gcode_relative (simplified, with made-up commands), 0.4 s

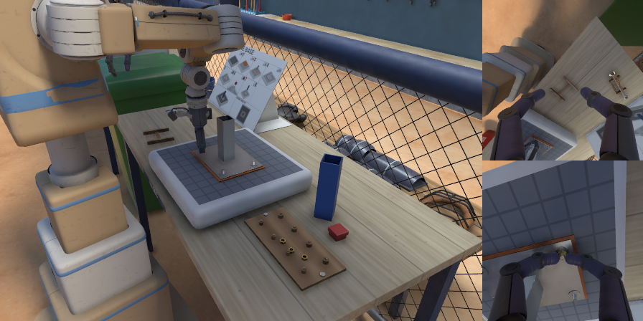R 351 -104 79, 0 0 -100, 42 91 0, 8, tips 0 -13 130, 0 11 131. L 293 311 251, 0 -1 -100, 84 55 0, 57, tips 0 37 146, 0 -36 146. Base. Camera -156 -947 599, 54 68 -50, 78 -62 -1

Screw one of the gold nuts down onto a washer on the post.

T1 G91 G1 X-0.3 Y-0.4 Z0.6 A0.0 B0.0 C-40.5 S0.0
T1 M100 (thumb) 0.0 -0.5 0.6
T1 M100 (index) 0.0 1.0 1.4
